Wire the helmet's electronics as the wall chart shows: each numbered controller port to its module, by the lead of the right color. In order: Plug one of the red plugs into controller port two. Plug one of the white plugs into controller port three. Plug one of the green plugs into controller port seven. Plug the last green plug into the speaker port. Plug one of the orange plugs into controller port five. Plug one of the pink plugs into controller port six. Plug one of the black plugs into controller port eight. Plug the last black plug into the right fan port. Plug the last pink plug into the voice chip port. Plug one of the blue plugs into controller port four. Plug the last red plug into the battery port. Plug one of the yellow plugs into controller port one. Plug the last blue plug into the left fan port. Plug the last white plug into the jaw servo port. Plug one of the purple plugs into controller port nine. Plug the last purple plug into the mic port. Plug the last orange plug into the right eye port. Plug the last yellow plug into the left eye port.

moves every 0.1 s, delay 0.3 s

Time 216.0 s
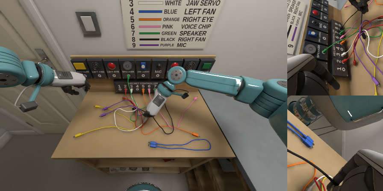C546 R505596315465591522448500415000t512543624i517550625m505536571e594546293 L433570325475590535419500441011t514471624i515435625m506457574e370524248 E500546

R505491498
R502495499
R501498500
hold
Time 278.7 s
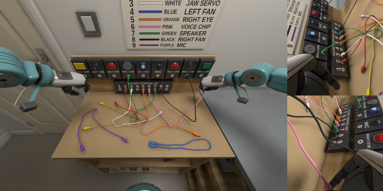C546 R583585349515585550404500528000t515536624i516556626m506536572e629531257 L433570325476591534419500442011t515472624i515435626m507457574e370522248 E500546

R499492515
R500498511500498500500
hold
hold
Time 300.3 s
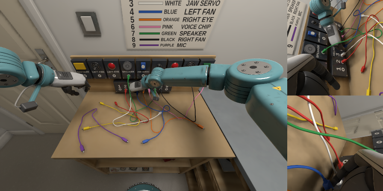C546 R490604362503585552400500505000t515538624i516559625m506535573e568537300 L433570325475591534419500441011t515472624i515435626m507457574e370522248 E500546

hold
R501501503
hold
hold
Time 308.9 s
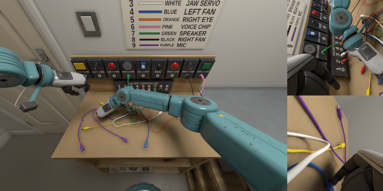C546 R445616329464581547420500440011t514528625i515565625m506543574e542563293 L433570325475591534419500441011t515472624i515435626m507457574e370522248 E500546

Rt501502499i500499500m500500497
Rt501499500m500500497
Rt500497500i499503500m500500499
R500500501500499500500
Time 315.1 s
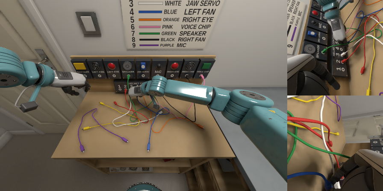C546 R490603354503578562400500504000t512540623i519560626m506535572e578558295 L433570325475591534419500441011t515472624i515435626m507457574e370522248 E500546

R500505515502512500500i501476490
R500504516501509500500i501477490
R500502515
R500499512
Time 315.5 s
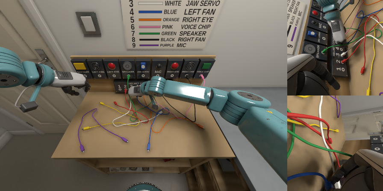C546 R490604357508578562401500513000t512540623i518560626m506535572e575560295 L433570325475591534419500441011t515472624i515435626m507457574e370522248 E500546

R500500510
R500500508
R501500506
R503500505
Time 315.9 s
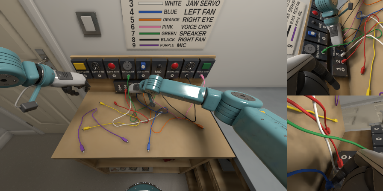C546 R490605362510578562401500516000t513540623i516560626m506535572e572560296 L433570325475591534419500441011t515472624i515435626m507457574e370522248 E500546

R503500504
hold
hold
R503501502499495499500
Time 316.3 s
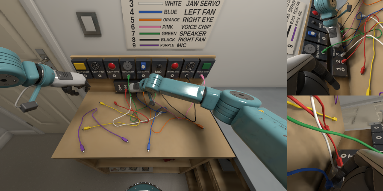C546 R490605363509578562401499515000t514540623i516560626m506535572e571559296 L433570325476591534419500441011t515472624i515435626m507457574e370522248 E500546

R503501501498489499500
R503500501499489500500
R502500501500492500500
R502500503500496500500
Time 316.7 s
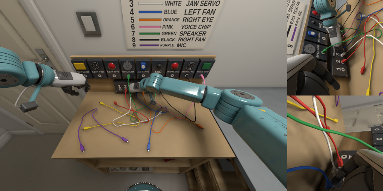C546 R490605363505579561400500508000t514540623i516560626m506535572e572558297 L433570325476591534419500441011t515472624i515435626m507457574e370522248 E500546

R502500505
hold
hold
hold
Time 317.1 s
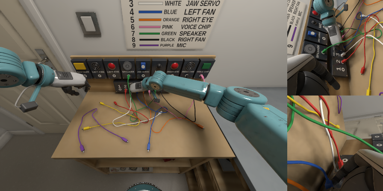C546 R490605364500579561400500500000t515540623i516560626m506535572e573556297 L433570325476591534419500441011t515472624i515435626m507457574e370522248 E500546

R503500505501499500500
R504500506
R504501507500498500500
R504501508500498500500
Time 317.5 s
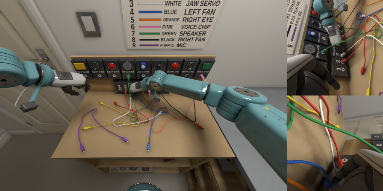C546 R490605364499579562400500499000t516540623i516561626m506535572e573556297 L433570325476591534419500441011t515472624i515435626m507457574e370522248 E500546

hold
hold
hold
hold
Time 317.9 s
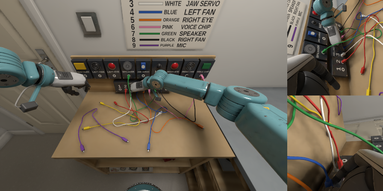C546 R490605365497579561400499496000t517541623i516561626m506535572e573556297 L433570325476591534419500441011t515472624i515435626m507457574e370522249 E500546

R504501507
R505502508
hold
hold
hold
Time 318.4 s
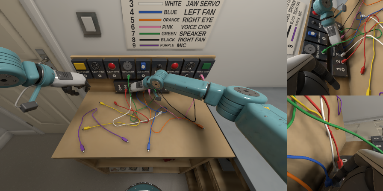C546 R490605365497579561400499496000t518541623i516562626m506535572e573556297 L433570325476591534419500441011t515472624i515435626m507457574e370522249 E500546

R504502507
hold
R503501507
hold
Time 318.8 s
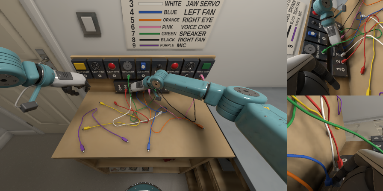C546 R490605365497579561400499496000t518542623i516562626m506535572e573556297 L433570325476591534419500441011t515472624i515435626m507457574e370522249 E500546

hold
R505502505501497499500
R506502504501493499500e503496501
R506502505500492500500
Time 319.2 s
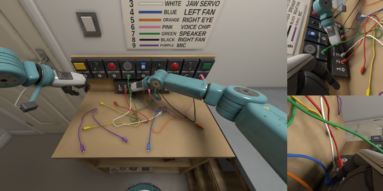C546 R490605365497579561400499496000t519542623i516562626m506535572e573556297 L433570325476591534419500441011t515472624i515435626m507457574e370522249 E500546

R505502505500494500500
R504501506
R504501506501499499500
hold
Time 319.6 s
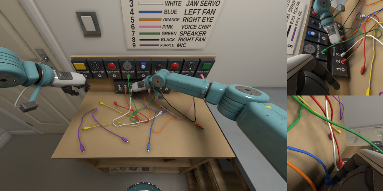C546 R491605365490579561401500485000t519543623i516563627m506535572e574555297 L433570325476591534419500441011t515472624i515435626m507457574e370522248 E500546

R503502506
R503502506500501500500
hold
hold
